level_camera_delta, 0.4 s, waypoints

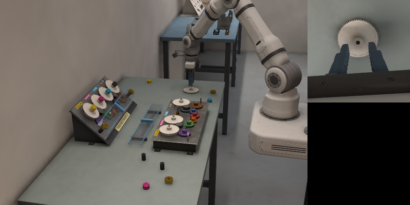R 172 770 1977, 0 100 0, 24 0 97, 32. Base. Camera 823, -1 41 91, 100 3 0

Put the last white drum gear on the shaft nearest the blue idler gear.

R499528499
